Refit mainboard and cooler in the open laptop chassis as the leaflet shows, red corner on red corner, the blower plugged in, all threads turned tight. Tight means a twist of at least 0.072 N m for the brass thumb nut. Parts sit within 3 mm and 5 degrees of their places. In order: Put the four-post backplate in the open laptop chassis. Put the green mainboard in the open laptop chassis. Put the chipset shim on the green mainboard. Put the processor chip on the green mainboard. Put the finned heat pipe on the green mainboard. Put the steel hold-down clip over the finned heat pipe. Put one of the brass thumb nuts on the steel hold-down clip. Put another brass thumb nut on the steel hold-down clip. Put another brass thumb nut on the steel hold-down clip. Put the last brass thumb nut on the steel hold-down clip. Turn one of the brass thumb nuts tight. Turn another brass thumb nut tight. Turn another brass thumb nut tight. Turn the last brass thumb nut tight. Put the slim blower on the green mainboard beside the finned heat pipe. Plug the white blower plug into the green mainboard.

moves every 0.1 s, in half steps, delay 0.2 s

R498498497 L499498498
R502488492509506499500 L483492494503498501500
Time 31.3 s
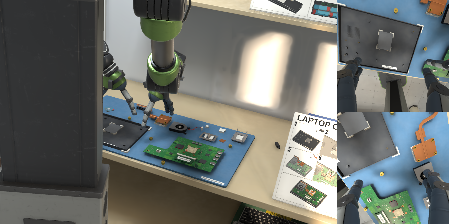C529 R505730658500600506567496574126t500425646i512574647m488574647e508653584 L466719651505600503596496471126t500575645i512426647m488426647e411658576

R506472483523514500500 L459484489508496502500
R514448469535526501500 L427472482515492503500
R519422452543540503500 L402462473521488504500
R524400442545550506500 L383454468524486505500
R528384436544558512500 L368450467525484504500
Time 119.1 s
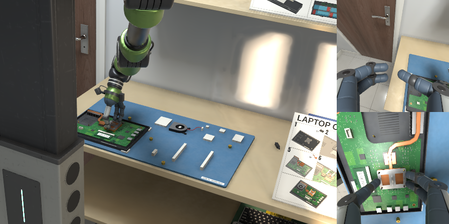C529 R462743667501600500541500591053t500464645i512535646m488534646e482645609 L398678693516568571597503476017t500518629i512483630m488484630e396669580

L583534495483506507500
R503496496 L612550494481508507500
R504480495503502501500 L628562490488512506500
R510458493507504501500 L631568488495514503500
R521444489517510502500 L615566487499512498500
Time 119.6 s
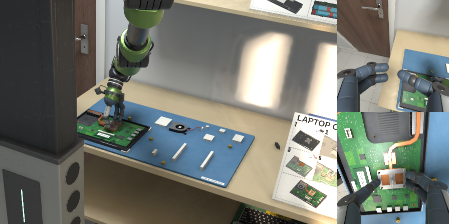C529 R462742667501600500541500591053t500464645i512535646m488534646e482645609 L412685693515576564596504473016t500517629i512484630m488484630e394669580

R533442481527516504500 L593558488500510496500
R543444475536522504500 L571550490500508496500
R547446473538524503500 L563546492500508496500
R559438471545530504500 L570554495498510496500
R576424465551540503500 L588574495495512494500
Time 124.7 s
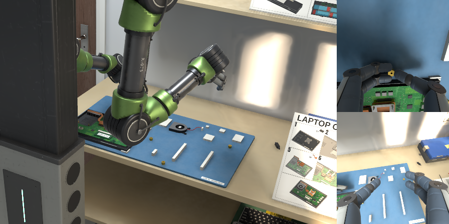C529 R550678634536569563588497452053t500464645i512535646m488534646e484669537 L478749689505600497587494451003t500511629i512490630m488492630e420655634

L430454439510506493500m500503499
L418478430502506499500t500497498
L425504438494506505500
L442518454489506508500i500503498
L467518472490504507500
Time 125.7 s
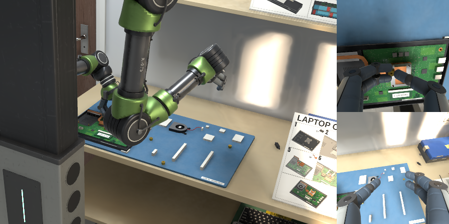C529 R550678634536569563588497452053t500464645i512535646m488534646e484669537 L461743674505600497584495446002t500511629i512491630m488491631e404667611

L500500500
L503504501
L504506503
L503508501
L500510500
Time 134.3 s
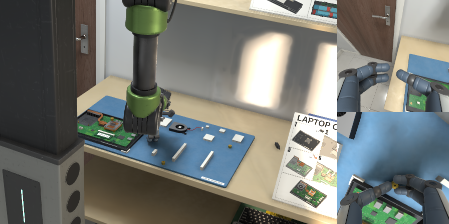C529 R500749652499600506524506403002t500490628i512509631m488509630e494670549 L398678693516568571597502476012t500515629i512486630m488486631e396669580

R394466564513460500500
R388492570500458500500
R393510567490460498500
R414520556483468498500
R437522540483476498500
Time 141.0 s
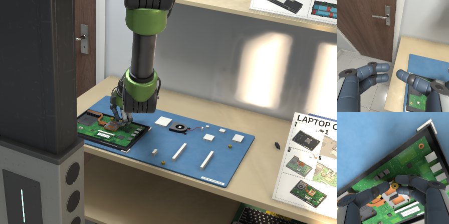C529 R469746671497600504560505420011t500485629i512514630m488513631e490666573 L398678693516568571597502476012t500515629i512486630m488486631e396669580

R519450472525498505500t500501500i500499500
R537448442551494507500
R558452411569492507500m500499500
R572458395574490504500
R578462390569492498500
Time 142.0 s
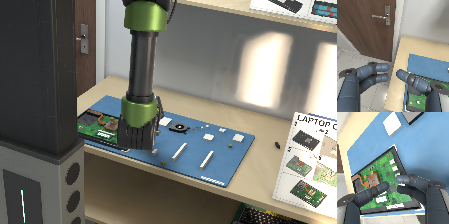C529 R487732646494582556567545441012t500485629i512514630m488514631e491667523 L398678693516568571597502476012t500515629i512486630m488486631e396669580

R584532389451490480500
R581548397432488490500
R575556407422488502500
R563552426428490508500
R547540446442494510500
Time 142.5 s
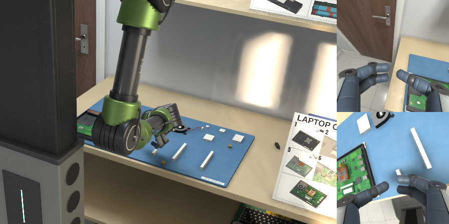C529 R504736622502592540576524440013t500484629i512514630m488514631e479664516 L398678693516568571597502476012t500515629i512486630m488486631e396669580

R527524470463496508500
R512512485
hold
R500500496497500499500
hold
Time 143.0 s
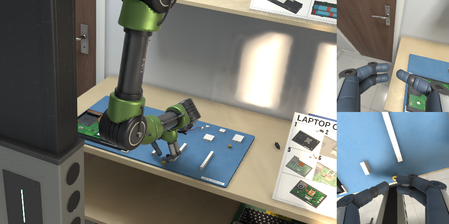C529 R513745611495600505579506439013t500484629i512514630m488514631e482668529 L398678693516569571597502476012t500515629i512486630m488486631e396669580

hold
hold
hold
R500516500t500499500i500502500m500502500
R501530502
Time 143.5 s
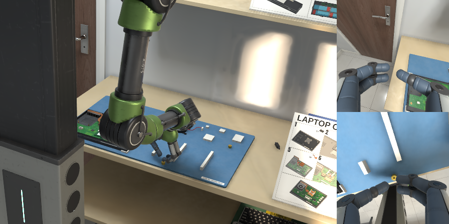C529 R513745611496600503579505438013t500484629i512514630m488514631e482668529 L398678693516568571597502476012t500515629i512486630m488486631e396669580

R500538500
R500534500
R500522500
hold
R499504498
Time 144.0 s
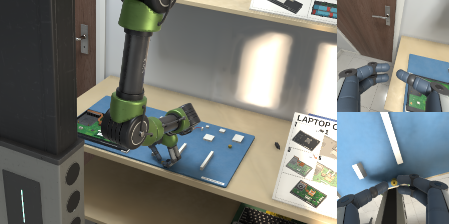C529 R513750611496600503579505438016t500483629i512516631m488516631e483668530 L398678693516568571597502476012t500515629i512486630m488486631e396669580

hold
hold
Rt500504500i500496500m500496500
Rt500505500i500495500m500495500
hold
Rt500505500i500495500m500495500
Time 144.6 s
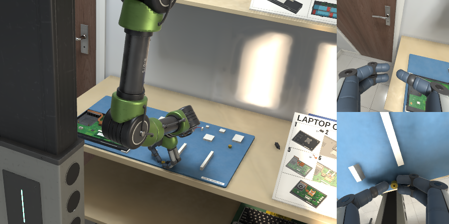C529 R513751611496600503579505438013t500485629i512515630m488515630e484668531 L398678693516568571597502476012t500515629i512486630m488486631e396669580

Rt500505500i500495500m500495500
Ri500495500m500495500
R501500497t500501500i500500499m500500499
Rt500502498i500499498m500499498
R501498497t500504497i500498498m500498498
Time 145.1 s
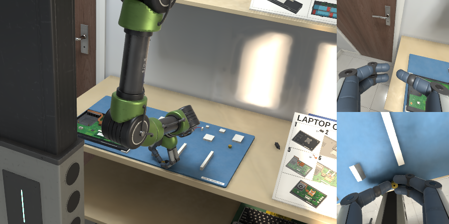C529 R512751611496600503579505438003t500489630i512509631m488509631e484668531 L398678693516568571597502476012t500515629i512486630m488486631e396669580

R495476503504498498500
R486452512509494495500i500497499m500497499
R459432535523480492500
R431428558535468489500
R407436578542456489500
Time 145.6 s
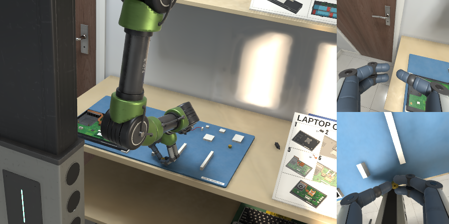C529 R511747612497600506580506440002t500490629i512510630m488510630e483668529 L398678693516568571597502476012t500515629i512486630m488486631e396669580

R396450590539450493500
R393468598529446499500
R390482605516444501500
R389498607500444500500
R387512608487444496500
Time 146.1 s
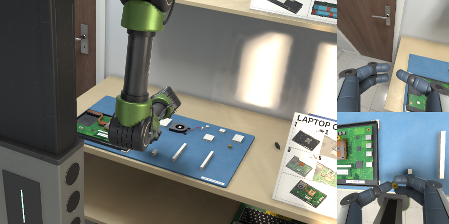C529 R492736630497595530595512472002t500490629i512510630m488509630e488668526 L398678693516568571597502476012t500515629i512486630m488486631e396669580

R389524607471444492500
R395530602461446491500
R413528584460456489500
R437522560466468491500
R463514533478482493500
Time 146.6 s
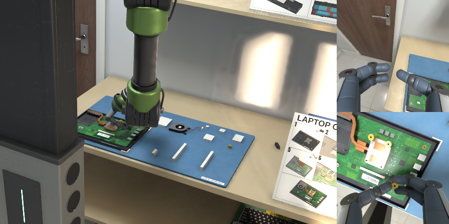C529 R470740653492599512599507510002t500490629i512510630m488509630e494669559 L398678693516569571597502476012t500515629i512486630m488486631e396669580

hold
hold
hold
hold
hold
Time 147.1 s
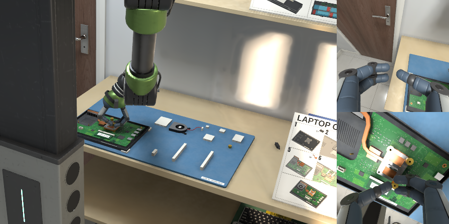C529 R463743659495600499598505520002t500490629i512510630m488509630e491663580 L398678693516568571597502476012t500515629i512486630m488486631e396669580

hold
hold
R502498499
hold
Rt500502499i500496498
hold
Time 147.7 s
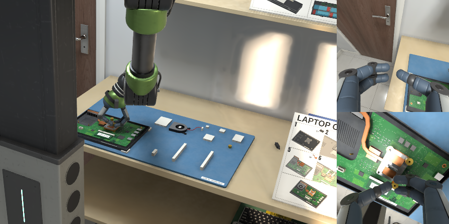C529 R463743659495600499598505520002t500490629i512510630m488509630e491663580 L398678693516568571597502476012t500515629i512486630m488486631e396669580

hold
R498502496
R498506492
R498506492
hold
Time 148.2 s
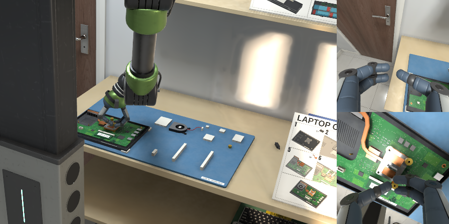C529 R463743659495600499598505520002t500490629i512509630m488509630e491663580 L398678693516568571597502476012t500515629i512486630m488486631e396669580

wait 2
R501500497
R501504497501498502500
R501506497
R499508498
R499508498
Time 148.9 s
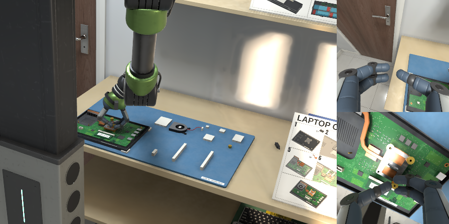C529 R463744658495600499598505520002t500490629i512509630m488509630e491663580 L398678693516568571597502476012t500515629i512486630m488486631e396669580

R501510497
R501508497
hold
hold
hold
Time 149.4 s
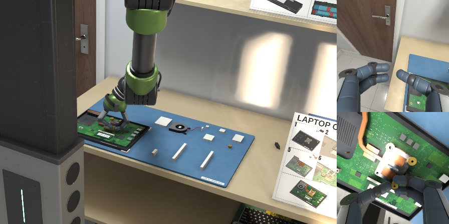C529 R463746658494600499598506521002t500490629i512509630m488509630e491663581 L398678693516568571597502476012t500515629i512486630m488486631e396669580

Rt500501499i500499499m500498499
Rt500499500i500499500m500499500
Rt500498500i500502500m500502500
Rt500497500i500503500m500503500
Rt500497500i500504500m500504500
hold
Rm500503500
Rm500501500
R505486497503504501500
R515462494508508503500
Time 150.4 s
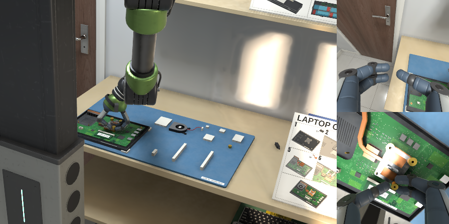C529 R463746658494600499598506521010t500486629i512512630m488513630e491663581 L398678693516568571597502476012t500515629i512486630m488486631e396669580

R545448490529520508500i500501500
R584446483555536514500t500499500
R623452476575552518500i500501501m500501501
R648454472581564517500i500501501
R660456473576570512500
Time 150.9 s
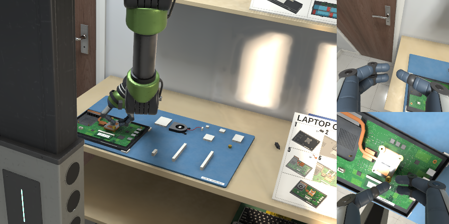C529 R469740658491599513599507512011t500485629i512513630m488514630e493667568 L397678693516569571597502476012t500515629i512486630m488486631e396669580

R662464477565572507500
R663472480551572503500
R664482482538572503500
R664490482523572506500
R666498481510570511500
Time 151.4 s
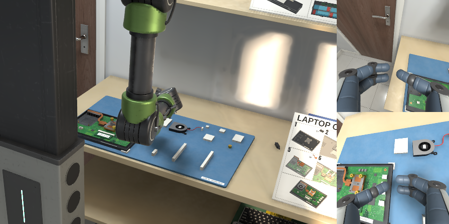C529 R501731654502579562594520471012t500485629i512514631m488515631e490669535 L398678693516568571597502476012t500515629i512486630m488486631e396669580

R666508481495570516500
R668516485484568522500
R667526487474568532500
R665534488463566542500
R662544490454566551500
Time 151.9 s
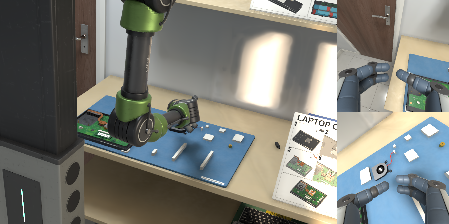C529 R536731650527576559567530431013t500485629i512514631m488515631e488669536 L398678693516568571597502476012t500515629i512486630m488486631e396669580

R658552492446564557500
R642552491446558557500
R613544493453546549500
R575528493468530535500
R537512494482516518500
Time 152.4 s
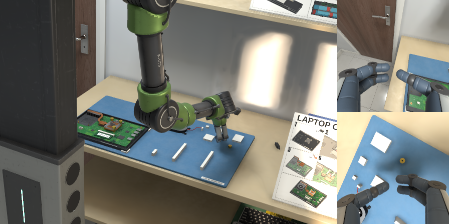C529 R568741648513597520519518403013t500485629i512514631m488515631e507668559 L398678693516568571597502476012t500515629i512486630m488486631e396669580

hold
hold
hold
hold
hold
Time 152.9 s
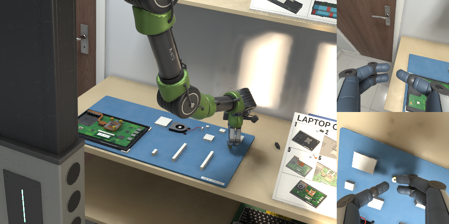C529 R578745647499600505504505400013t500485629i512514631m488515631e519663570 L398678693516568571597502476012t500515629i512486630m488486631e396669580

hold
R499514498t500498501i500502500m500501500
R496528497499502498500
R496536497
R496532497
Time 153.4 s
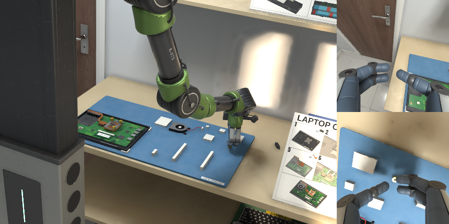C529 R578746647499600505504505400013t500484629i512514631m488515631e519663570 L398678693516568571597502476012t500515629i512486630m488486631e396669580

R497520499
hold
hold
hold
Rm500501500
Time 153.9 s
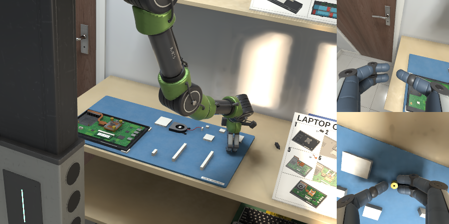C529 R578751647500600505503505400016t500483630i512516631m488515631e521662571 L398678693516568571597502476012t500515629i512486630m488486631e396669580

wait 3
Rt500500499
hold
hold
Rt500504500i500495500m500495500
hold
Rt500504501i500495500m500495500
Rt500504501i500495500m500495500
Rt500505500i500495500m500495500
Rt500505500i500495500m500495500
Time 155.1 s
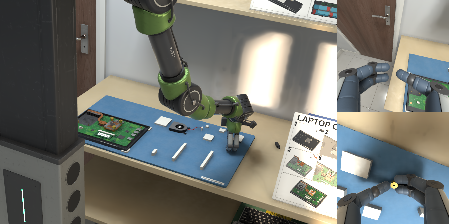C529 R577752647500600505503505400007t500487629i512511631m488511631e521662571 L398678693516568571597502476012t500515629i512486630m488486631e396669580

Rt500501499i500499499m500499499
Rt500503498i500498498m500498498
Rt500504496i500497497
Rt500504497i500497498
R493486499502498499500t500504498m500497499
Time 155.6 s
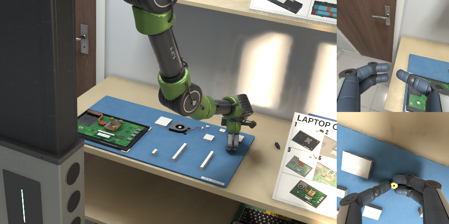C529 R577751647500600505503505400003t500489630i512509631m488509631e521662571 L398678693516568571597502476012t500515629i512486630m488486631e396669580

R484464499504496495500
R454444503511488490500
R415436506519480481500
R377440510526470475500
R354446510529464474500
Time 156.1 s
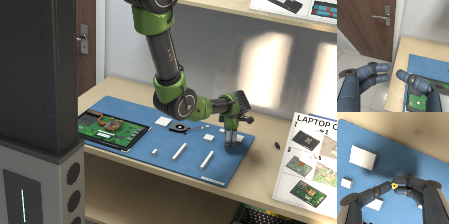C529 R573746647503600508507508401002t500490629i512509630m488509631e517664568 L398678693516568571597502476012t500515629i512486630m488486631e396669580

R346454512528462476500
R345462513526460480500
R345470515524460485500
R346476517520460492500
R345484515514458497500
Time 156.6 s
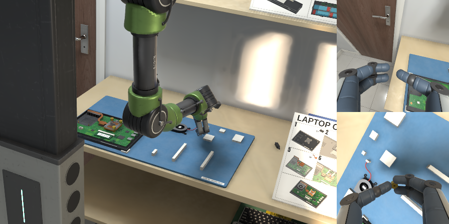C529 R544736651516594529534522409002t500490629i512509630m488509631e496670549 L398678693516568571597502476012t500515629i512486630m488486631e396669580

R344490516509458500500
R344496516504458503500
R342504517498458505500m500497498
R343510519492458506500
R344516520486456507500
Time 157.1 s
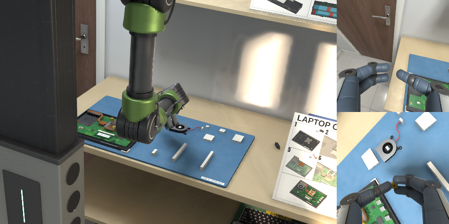C529 R511733655508591540560528425002t500490629i512509630m488509631e491670539 L398678693516568571597502476012t500515629i512486630m488486631e396669580

R346520520478458505500
R346524520472458503500
R346528521466458500500
R348530520461460495500
R365528518461464494500
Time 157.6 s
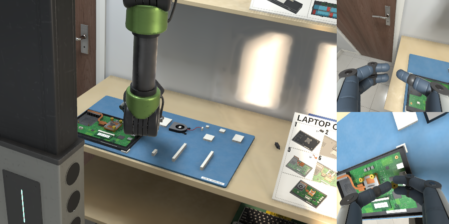C529 R478737659494596528579521443002t500490629i512509630m488508630e494670548 L398678693516568571597502476012t500515629i512486630m488486631e396669580

R393526515467472493500
R430520509477480494500
R463510503
hold
hold
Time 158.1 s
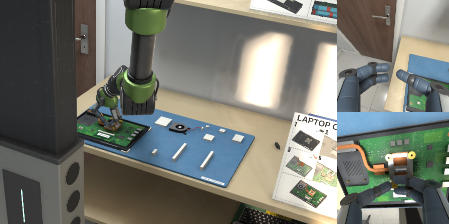C529 R455743663496600503591505459002t500490629i512509630m488508630e489666571 L397678693516569571597502476012t500515629i512486630m488486631e396669580

hold
hold
hold
hold
hold
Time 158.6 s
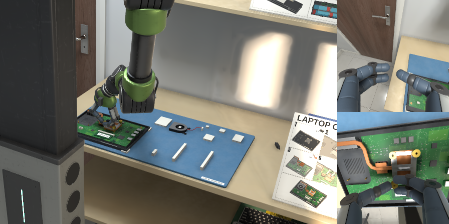C529 R454743663496600502591505459002t500490629i512509630m488508630e488666573 L398678693516568571597502476012t500515629i512486630m488486631e396669580

R504498498
hold
hold
hold
hold
R501502497
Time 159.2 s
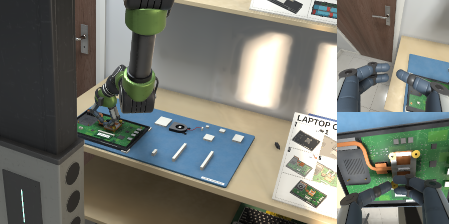C529 R454743663496600502591505459002t500490629i512509630m488508630e488666573 L398678693516568571597502476012t500515629i512486630m488486631e396669580

R502504495
R502508495
R502510495501502502500
R501512497
R501510497
R501508497500500500500
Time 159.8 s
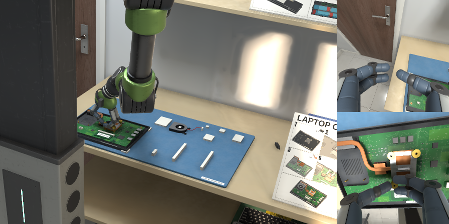C529 R454745662495600502591505459002t500490629i512509630m488508630e489666573 L398678693516568571597502476012t500515629i512486630m488486631e396669580

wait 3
Rt500501499i500498499m500498499
Rt500501500i500499500m500500501
Rt500498500i500502500m500502500
Rt500497500i500503500m500503500
Rt500496500i500505500m500504500
hold
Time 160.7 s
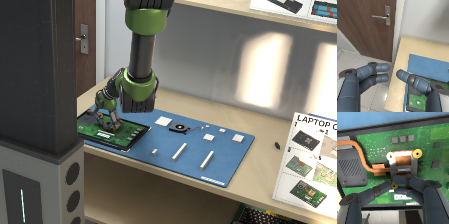C529 R454746662495600502591505459004t500488629i512509630m488509630e489666573 L398678693516568571597502476012t500515629i512486630m488486631e396669580

Ri500504501m500503500
R501500497i500504501m500503500
R501486497m500503501
R503462496i500504502m500503501
R503438496
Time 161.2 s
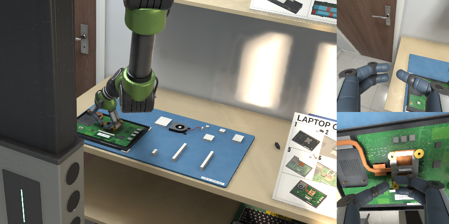C529 R454746663495600502591505459010t500485629i512512629m488512629e488666573 L397678693516568571597502476012t500515629i512486630m488486631e396669580

R502426499i500501501
R501438497
R502462499
R501484497
hold
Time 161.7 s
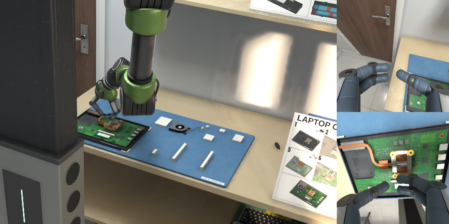C529 R454735662495600502591505459013t500485629i512515631m488515630e489666570 L398678693516568571597502476012t500515629i512486630m488486631e396669580

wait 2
Rm500500501
Rt500493507i500506506m500507507
Rt500474516i500524515m500525516
Rt500453518i500540517m500540517
Rt500452510i500547510m500547510
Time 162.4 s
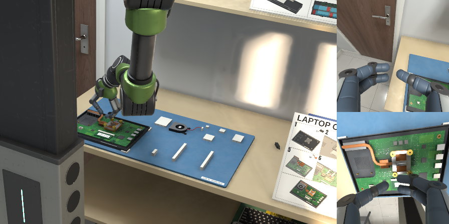C529 R454734662495600502591505459019t500481633i512518634m488518634e489667570 L398678693516568571597502476012t500515629i512486630m488486631e396669580

Ri500534502
Rt500481497i500520498m500520498
Ri500511498m500511498
hold
R501498497500496500500t500503499i500497499m500498499
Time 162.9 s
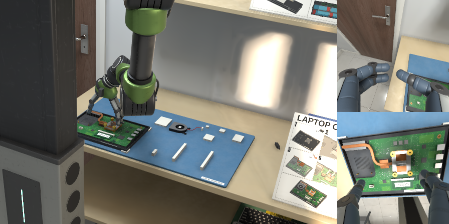C529 R454734662495600502591505459125t500427646i512569648m488569648e489667570 L398678693516568571597502476012t500515629i512486630m488486631e396669580

R501498497504482500500t500512500i500489500m500488500
R501500497511460499500i500489500
R501500497520428499500t500511499i500489499m500490499
R501500497528402497500t500511499i500489499m500490499
R501500497533380494500t500511500i500489500m500490500
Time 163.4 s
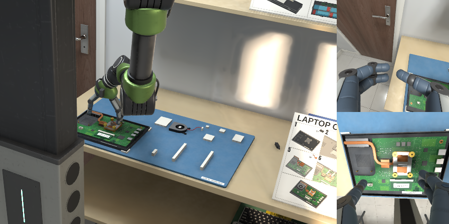C529 R454734662495600505596506472109t500436646i512562647m488562647e489666570 L398678693516568571597502476012t500515629i512486630m488486631e396669580

R500502496534366491500t500512500i500488500m500489500
R500502496533360485500t500513500i500487500m500488500
R501500497534358478500t500512500i500488500m500489500
R500500496534358473500t500512500i500488500m500488500
R500500496531358468500t500512500i500488500m500488500
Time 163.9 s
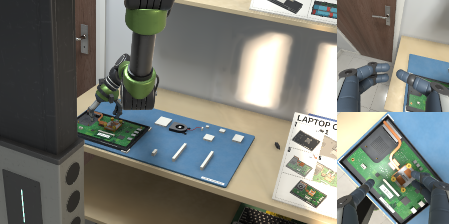C529 R455734662490597522581495558075t500453645i512545646m488546647e489665576 L398678693516568571597502476012t500515629i512486630m488486631e396669580

R500500496529360465500t500512500i500488500m500488500
R500500496529362460500t500512500i500488500m500488500
R500500496526362459500t500512500i500488500m500488500
R500500496524362456500t500512500i500488500m500488500
R501500497522362452500t500512500i500488500m500487500
